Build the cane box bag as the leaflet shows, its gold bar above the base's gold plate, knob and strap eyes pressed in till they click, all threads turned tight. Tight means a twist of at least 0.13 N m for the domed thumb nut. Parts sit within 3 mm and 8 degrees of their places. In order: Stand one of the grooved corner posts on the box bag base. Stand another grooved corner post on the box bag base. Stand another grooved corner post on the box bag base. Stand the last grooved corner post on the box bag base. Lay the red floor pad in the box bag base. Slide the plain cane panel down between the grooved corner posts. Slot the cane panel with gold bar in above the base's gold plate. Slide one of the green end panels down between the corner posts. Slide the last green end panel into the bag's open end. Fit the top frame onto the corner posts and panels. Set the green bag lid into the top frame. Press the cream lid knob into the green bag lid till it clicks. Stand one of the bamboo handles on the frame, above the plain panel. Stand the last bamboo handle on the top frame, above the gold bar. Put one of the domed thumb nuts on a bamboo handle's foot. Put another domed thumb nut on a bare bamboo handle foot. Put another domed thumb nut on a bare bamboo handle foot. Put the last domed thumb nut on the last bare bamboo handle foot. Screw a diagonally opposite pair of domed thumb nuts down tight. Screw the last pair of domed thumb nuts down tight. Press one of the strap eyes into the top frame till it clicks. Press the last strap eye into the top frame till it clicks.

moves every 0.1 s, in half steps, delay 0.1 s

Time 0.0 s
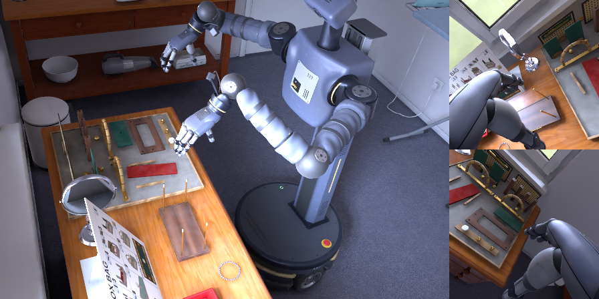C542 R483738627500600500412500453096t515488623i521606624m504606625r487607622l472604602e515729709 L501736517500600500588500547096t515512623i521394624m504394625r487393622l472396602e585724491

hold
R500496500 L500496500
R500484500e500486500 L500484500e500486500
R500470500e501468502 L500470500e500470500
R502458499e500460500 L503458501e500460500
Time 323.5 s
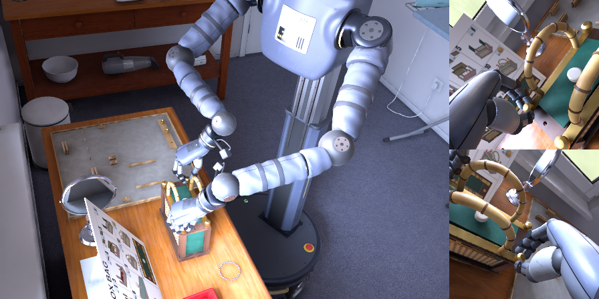C542 R498765509500600500401500486008t514535625i524558626m506558625r490541558l479540553e489708584 L498765459501600500599499484010t516465624i523440625m506441625r490460559l479460553e591697480

R502498499501570502500t503510497r500501499l500501499 L500498500500542500500
R502498499501534502500t503512497m500495498 L501498502500520500500t499491497r500499498l500499499
Rt503512497i498494498m500494498r500501499l500501499 L501498502
Rt503513497r500501499
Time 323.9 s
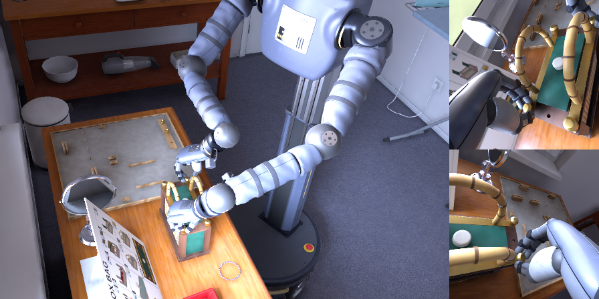C542 R498765509500600500403500525009t514535624i524558625m506558626r490542557l478541552e496709578 L498765459500600500592500460010t516465624i523440625m506441626r490458557l478459552e585696482

Rt503511497i499494498r500501499
Rt503509497i499495498m500496498
hold
L503498501
R502498499
hold
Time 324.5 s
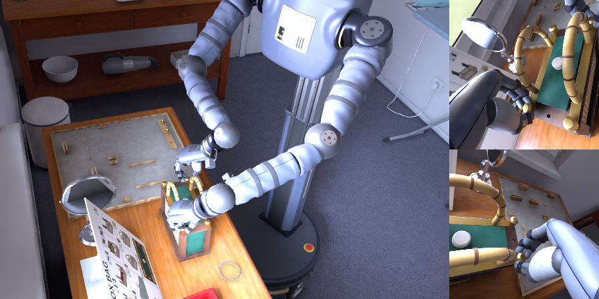C542 R498765509500600500403500525009t514535624i524559625m506559626r490543556l478541551e496709578 L498765459500600500592500460010t515466624i523440625m506441626r490458556l478459551e585696482

hold
Rt502506499i499496499m500497499 Lt500494498i500503499m500504498r500499500
R500496500500492500500t501502500i500499500m500499500 L503498501500494500500t500498500i500501500m500501500r500499500
R500496500500456500500t500499500i500501500m500501500 L502498499500476500500t500501500i500499500m500499500r500501500
R500498500500424500500t500498500i500502500m500502500 L502498499500456500500t500502500i500497500m500498500r500501500
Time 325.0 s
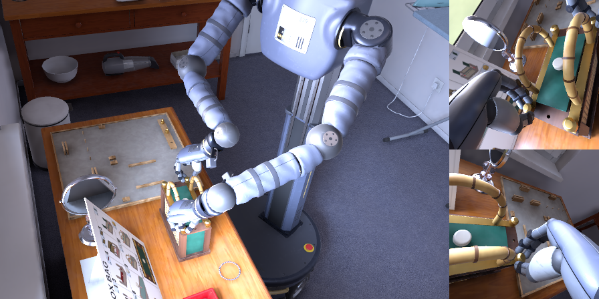C542 R498765508500600500401500511011t514534625i524560626m506559626r490543556l478541551e493709580 L498765459500600500595500467012t515467624i524440625m506440626r490458556l478459551e588696481

R501498502500424500500t500497499i500503499m500504499e441478545 L502500504500440500500t500503500i500496500m500497500e550524494
R501500502499438498500t500496500i500504500m500505500 L502500504500432500500e545530503
R501500502499446498500i500504500m500504500r500498503l501498503 L500500500500430500500t500501500i499500500
R500500500500444500500t501498500i500502500r500498506l501498505 L500500500500428500500
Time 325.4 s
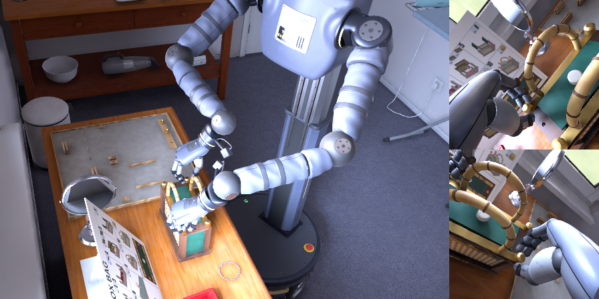C542 R498765509500600500408500462020t514530625i524564625m506565626r490542557l478541552e482705589 L498765459501600500599499515017t515469624i524436625m506437626r490458556l478459551e597702481

R500500500500442500500l500499504 L500500500500424500500
R499500503499438498500m501500499l500500502e458468535 L498500501500420500500t500501500m500498499r500500503l500501501
R499500503499426498500r500500502l500500502 L498500501500408500500i501500500
R498500501499422498500r500500502 L498500501499408498500m500498500l500500501
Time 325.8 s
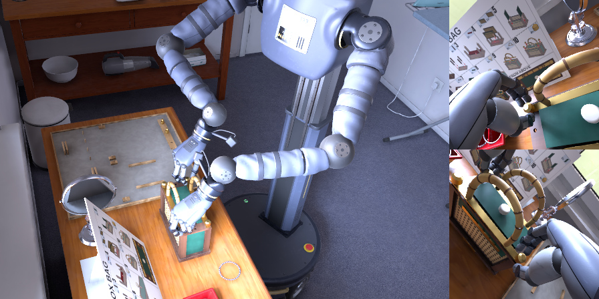C542 R498765509500600500437500422021t515529624i524565625m506565625r490540562l478540556e473698596 L498765459500600501572500569018t515470624i523437625m506436625r491458559l478459552e595708487

R498500501499452498500r500500502l500500502 L498500501497442499500t500501500i500499500r500501503l500500503
R498500501500484500500r500500502l500500502 L500500500497478499500r500502503l500501503
R502500499500498500500r500500502 Lr500502503l501503504
Rr500500502l501500501 Lr500501503l501502503
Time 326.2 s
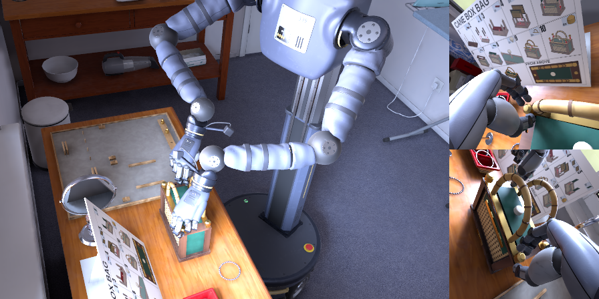C542 R498765509500600500456500410021t515529624i524565625m507565625r490540565l478539559e470695599 L498765459500600500552500586020t515470624i523436625m506435626r491460562l478461556e591710491

Rl501500501
L499500503l500500502
L497500503r499500502
R498502501 Ll500499501
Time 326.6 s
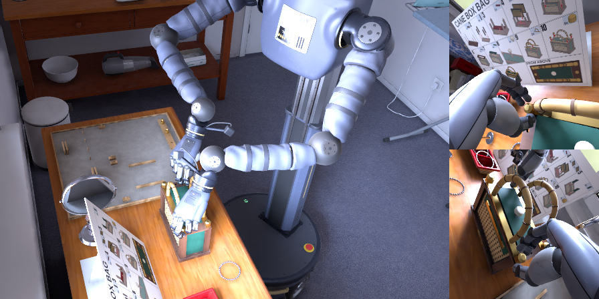C542 R498765509500600500456500410021t515529624i524565625m507565625r490540566l479539559e470695599 L498765459500600500552500586020t515470624i523436625m506435626r490461565l479462558e591710491

L500502500r500499501l500499501
hold
hold
Rt500501500 Li501499501m500501500
